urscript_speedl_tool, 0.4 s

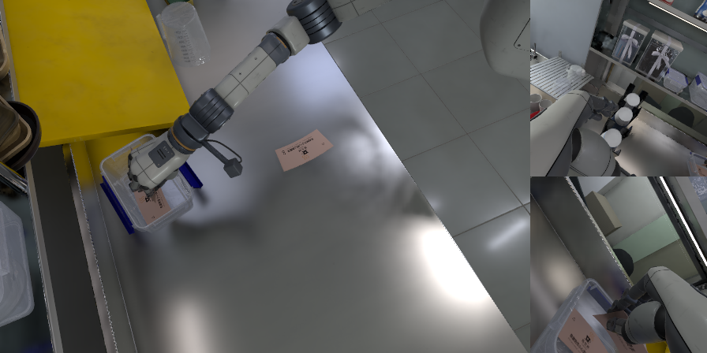R -281 733 351, -42 91 3, -70 -30 -65, 0, tips 15 39 125, 21 53 126, 3 51 126, -13 47 122, -27 49 109. L 309 374 41, -74 54 40, 46 -3 89, 96, tips 15 12 123, 21 -106 124, 4 -106 125, -13 -107 122, -28 -104 102. Camera 838, -7 89 45, 100 7 0

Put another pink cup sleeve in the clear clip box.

speedl(in_tool([0.027, -0.027, 0.082, 0.00, 0.00, 0.00]), a=5) # right
rq_move(255) # right
set_thumb([0.000, 0.000, 0.000]) # right
set_index([0.000, 0.000, 0.000]) # right
set_middle([0.000, 0.000, 0.000]) # right
set_ring([0.000, 0.000, 0.000]) # right
set_little([0.000, 0.000, 0.000]) # right
speedl(in_tool([0.000, 0.000, 0.000, 0.00, 0.00, 0.00]), a=5) # left
rq_move(0) # left
set_thumb([0.000, 0.000, 0.000]) # left
set_index([0.000, 0.000, 0.000]) # left
set_middle([0.000, 0.000, 0.000]) # left
set_ring([0.000, 0.000, 0.000]) # left
set_little([0.000, 0.000, 0.000]) # left
